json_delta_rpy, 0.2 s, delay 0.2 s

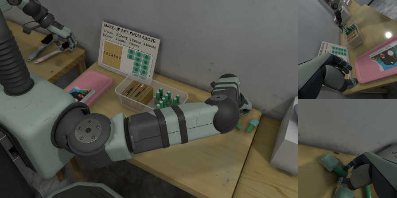R 621 -400 12, 9 12 -99, 81 -59 0, 12, tips 13 22 104, 12 57 105, 5 36 62, -8 34 55. L 399 281 174, 1 0 -100, -47 88 -1, 23, tips 12 -22 104, 18 -57 105, 4 -57 106, -11 -57 102. Base. Camera -146 -520 795, 57 41 -71, 57 -82 -1

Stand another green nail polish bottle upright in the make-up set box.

{"right": {"grip": 0.06, "thumb": {"thumb_x": 0.0, "thumb_y": 1.0, "thumb_z": 0.0}, "index": {"index_x": 0.5, "index_y": -2.1, "index_z": 0.1}}, "left": {"grip": 0.29}}
